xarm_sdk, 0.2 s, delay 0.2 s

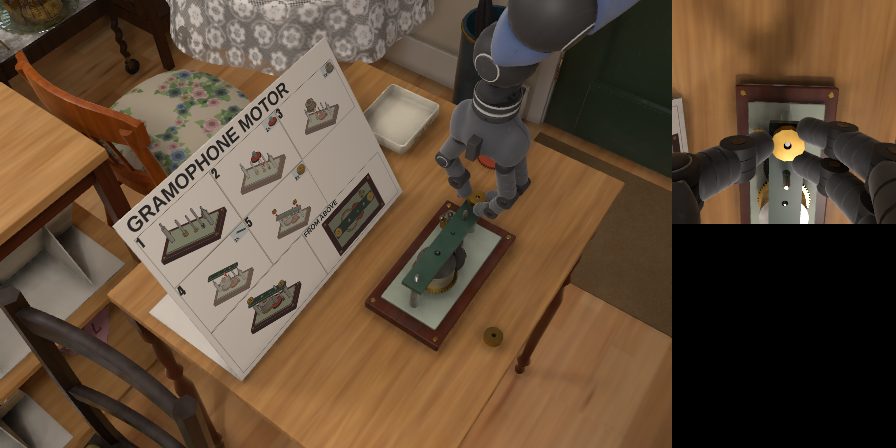R 643 -129 116, 0 0 -100, -100 -8 0, 16, tips 0 -20 176, 15 19 178, -15 17 178. Base. Camera 361 431 882, 42 -40 -81, -73 -69 -4
arm.set_servo_cartesian([642.9, -129.3, 116.5, -179.9, -0.3, -85.5])
arm.set_gripper_position(87)
arm.move_thumb(0.0, -19.7, 176.0)
arm.move_index(15.2, 19.4, 177.7)
arm.move_middle(-15.2, 17.5, 177.6)
base.move(0.0, 0.0, 0.0)

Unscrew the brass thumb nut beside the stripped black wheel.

arm.set_servo_cartesian([642.1, -128.8, 117.5, -180.1, -0.7, -43.8])
arm.set_gripper_position(0)
arm.move_thumb(0.0, -0.7, 168.1)
arm.move_index(15.2, 4.4, 172.7)
arm.move_middle(-15.2, 3.3, 172.6)
base.move(-0.1, 0.1, 0.0)
